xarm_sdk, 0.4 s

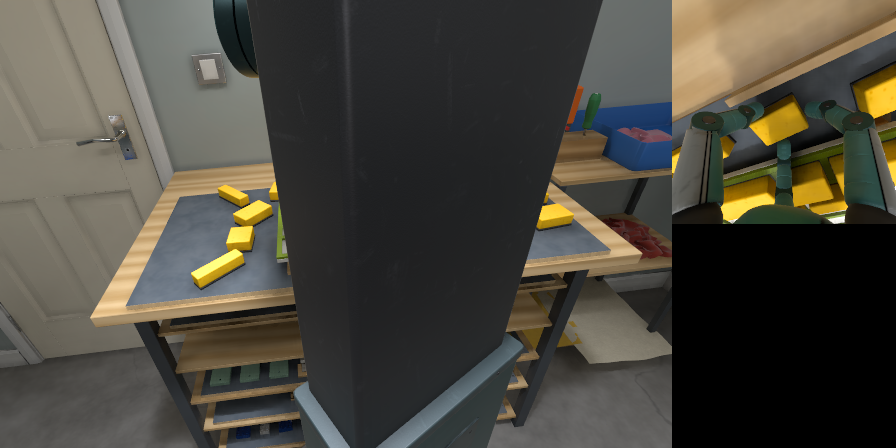R 462 -411 925, -1 0 -100, -99 -11 1, 56, tips 0 -36 153, 32 19 153, -31 18 153. Base. Camera -284 192 1404, 70 -45 -55, -57 -82 -5
arm.set_servo_cartesian([461.5, -411.0, 925.1, 179.7, 0.1, -83.7])
arm.set_gripper_position(323)
arm.move_thumb(0.0, -36.1, 152.8)
arm.move_index(32.2, 18.6, 152.9)
arm.move_middle(-31.2, 18.0, 152.5)
base.move(0.0, 0.0, 0.0)

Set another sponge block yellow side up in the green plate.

arm.set_servo_cartesian([461.2, -411.0, 924.5, 179.8, 0.0, -83.7])
arm.set_gripper_position(181)
arm.move_thumb(0.0, -27.9, 151.6)
arm.move_index(24.2, 14.3, 151.6)
arm.move_middle(-24.2, 14.3, 151.3)
